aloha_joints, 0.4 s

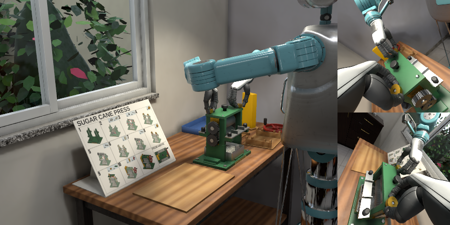R joints 79 45 -90 124 59 -55 30, 394 -72 233, 0 -1 -100, 57 82 -1, 21, tips 16 29 123, 22 64 125, 4 66 125. L joints 79 36 -84 93 100 -58 -39, 458 78 234, 0 1 -100, -3 100 1, 21, tips 18 -29 124, 21 -64 125, 4 -65 125. Torso joints 404. Base. Camera -342 1433 647, 58 -77 -26, -80 -60 -2
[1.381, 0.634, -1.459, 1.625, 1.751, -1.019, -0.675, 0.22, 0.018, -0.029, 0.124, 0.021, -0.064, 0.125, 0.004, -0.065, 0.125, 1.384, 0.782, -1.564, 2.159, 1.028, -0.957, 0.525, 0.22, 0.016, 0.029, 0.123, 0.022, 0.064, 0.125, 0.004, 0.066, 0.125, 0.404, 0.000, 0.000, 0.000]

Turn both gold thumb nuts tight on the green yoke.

[1.406, 0.334, -1.422, 1.119, 1.990, -1.566, -1.609, 0.06, 0.016, -0.050, 0.117, 0.021, -0.051, 0.121, 0.005, -0.057, 0.122, 1.266, 0.577, -1.497, 2.259, 0.609, -1.625, 1.482, 0.07, 0.018, 0.046, 0.118, 0.021, 0.052, 0.121, 0.004, 0.059, 0.123, 0.404, 0.000, 0.000, 0.000]
